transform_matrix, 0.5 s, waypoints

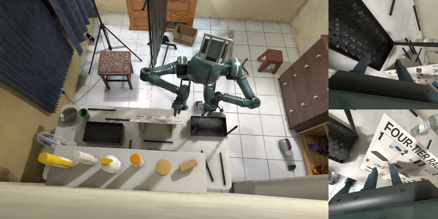R 425 -242 231, 45 -10 -89, 59 -72 37, 32. L 408 -2 148, 53 -37 -76, 30 -76 58, 68. Base. Camera 963 -350 1582, -39 1 -92, -3 100 2
right matrix: 0.677 0.586 0.445 0.425 0.686 -0.721 -0.095 -0.242 0.265 0.370 -0.890 0.231; gripper: 0.032
left matrix: 0.791 0.302 0.532 0.408 0.538 -0.758 -0.370 -0.002 0.292 0.578 -0.762 0.148; gripper: 0.068
base: 0.000 0.000 0.000

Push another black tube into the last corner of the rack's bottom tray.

right matrix: 0.645 0.652 0.399 0.423 0.748 -0.645 -0.156 -0.259 0.156 0.399 -0.904 0.197
left matrix: 0.769 0.429 0.474 0.403 0.621 -0.678 -0.393 -0.027 0.153 0.597 -0.788 0.146
